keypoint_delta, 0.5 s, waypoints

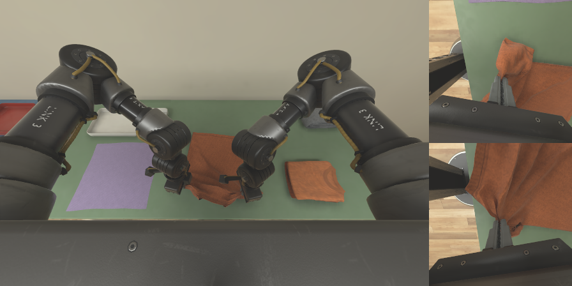R 113 602 166, 0 100 0, -22 0 98, 3. L -124 602 193, 0 100 0, 23 0 97, 3. Base. Head 0 57. Camera 697, 0 84 54, 100 0 0

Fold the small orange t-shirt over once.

R507422564496501504504501496 L500423564497499495503499503 B500500500 E499500
